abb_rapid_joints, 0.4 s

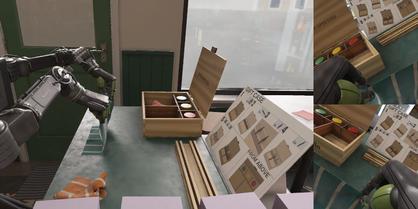R joints 89 36 -77 118 55 -79 82, 489 -32 958, 11 26 -96, 99 9 13, 0, tips 11 42 123, 17 50 125, 6 45 63, -10 43 56, -22 42 51. L joints 90 61 -77 122 66 -66 64, 491 174 962, 11 -26 -96, -99 8 -14, 0, tips 16 -39 125, 18 -52 126, 6 -45 63, -10 -43 56, -22 -41 51. Torso joints 309. Base. Camera 614 -832 1347, 9 92 -38, 100 -8 4
T_ROB_R: MoveAbsJ [89.2,35.7,-76.8,118.0,54.6,-78.6,81.7], vmax, fine, tool0;
T_ROB_R: g_MoveTo 0.0;
T_ROB_R: Set_thumb [10.6,42.2,123.4];
T_ROB_R: Set_index [16.8,49.8,125.1];
T_ROB_R: Set_middle [6.1,44.8,62.9];
T_ROB_R: Set_ring [-9.9,43.1,55.8];
T_ROB_R: Set_little [-21.8,42.0,50.8];
T_ROB_L: MoveAbsJ [90.2,61.2,-76.9,121.7,65.5,-65.8,64.0], vmax, fine, tool0;
T_ROB_L: g_MoveTo 0.0;
T_ROB_L: Set_thumb [15.7,-38.9,124.9];
T_ROB_L: Set_index [17.8,-52.0,125.8];
T_ROB_L: Set_middle [6.1,-44.7,62.9];
T_ROB_L: Set_ring [-9.7,-42.7,55.9];
T_ROB_L: Set_little [-21.8,-41.5,51.0];
Set_torso [309.3];
Set_base [0.0,0.0,0.0];

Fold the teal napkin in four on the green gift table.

T_ROB_R: MoveAbsJ [86.8,35.1,-77.9,114.0,52.0,-75.3,79.5], vmax, fine, tool0;
T_ROB_R: g_MoveTo 0.4;
T_ROB_R: Set_thumb [16.8,58.1,117.4];
T_ROB_R: Set_index [20.8,30.1,116.0];
T_ROB_R: Set_middle [6.2,44.7,62.8];
T_ROB_R: Set_ring [-10.3,42.7,55.8];
T_ROB_R: Set_little [-21.4,41.9,51.0];
T_ROB_L: MoveAbsJ [87.6,59.2,-77.9,117.7,62.9,-62.9,62.7], vmax, fine, tool0;
T_ROB_L: Set_thumb [17.0,-59.0,117.0];
T_ROB_L: Set_index [19.7,-33.8,117.7];
T_ROB_L: Set_middle [6.1,-44.6,62.9];
T_ROB_L: Set_ring [-10.2,-42.2,56.1];
T_ROB_L: Set_little [-21.5,-41.5,51.0];
